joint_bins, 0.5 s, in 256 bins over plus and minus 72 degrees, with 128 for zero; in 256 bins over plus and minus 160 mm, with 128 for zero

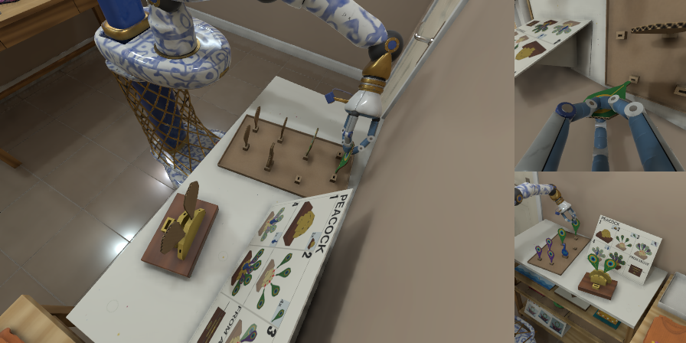R joints -5 69 -2 41 -40 69 -50, 737 -116 164, 14 -63 -76, 41 74 -53, 0, tips 0 -5 145, 6 3 145, -9 6 146. Torso joints 562. Base. Camera 687 -589 669, -22 47 -85, 87 48 4

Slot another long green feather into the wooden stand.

139 89 129 194 127 84 139 83 128 128 128 128 128 128 128 128 128 128 128 128 128
